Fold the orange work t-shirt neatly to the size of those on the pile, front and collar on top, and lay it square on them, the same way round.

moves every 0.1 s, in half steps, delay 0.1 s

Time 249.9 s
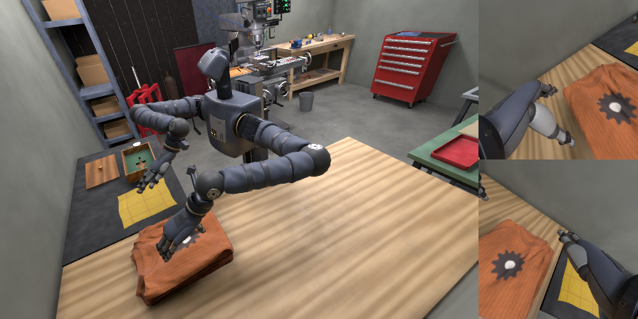C537 R422634400505599489414498450028t556604574i527644596m504650606r483645597l460623585e382591473 L450637341493599509588501548096t515512623i521396625m504394626r488393622l472395602e549600376

R504476520500496503500m500503496e499470514 L549498483500502503500
R506474519e500468516 L549498483499504501500
R507474520499498501500e505460517 L551496482497504503500
R506474519498498504500e503466516 L552496483
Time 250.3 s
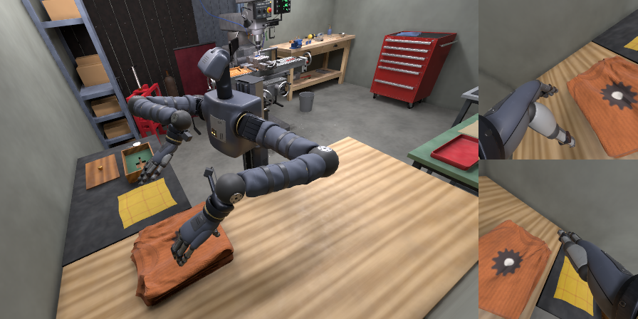C537 R423628405503599489415497448028t556604574i527644596m504649607r483645597l460623585e383583477 L461637337492599509589503546096t515512623i521396625m504394626r488393622l472395602e556605380

R507474520500496503500e501476513 L552496483499502501500
R507474520500496503500e501480513 L551496482499504501500
R504476520e503472516 L548498482499504501500
R506474519500498503500e507462520 L549498483499502501500
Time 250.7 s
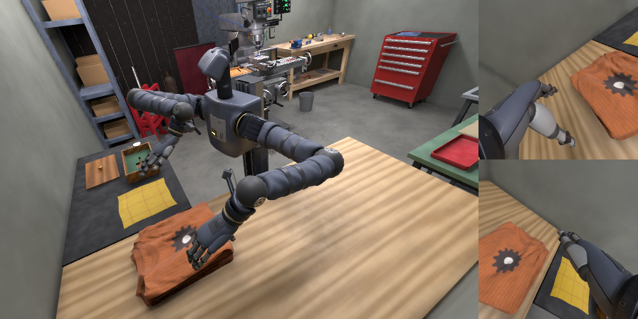C537 R425622409500599488416494446028t556604574i527644596m504650606r483645597l460623585e383575481 L474636332490599508590506544096t515512623i521396625m504394626r488393622l472395602e563611384

R506474519500496503500e507464520 L551496482497502503500
R507476520500496503500 L552496483497502503500
R507474520499498501500 L551496482499504501500
R506474519499498501500 L549498483499504501500
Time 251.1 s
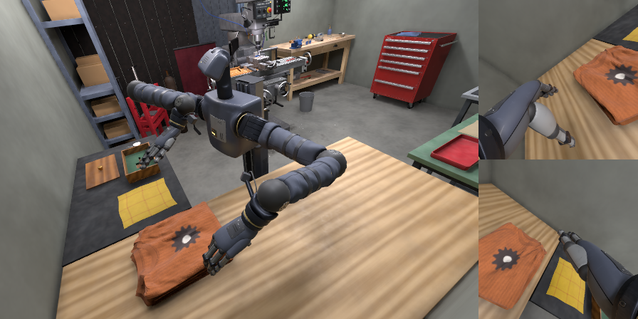C537 R426617413499599487417492444028t556604574i527644596m504650606r483645597l460623585e384569484 L484635329488599506590509542096t515512623i521396625m504394626r488393622l472395602e566614387

R506476519500496503500e505474517 L549498483
R505482514500498503500e507474517 L535498488499502501500
L514498495
hold
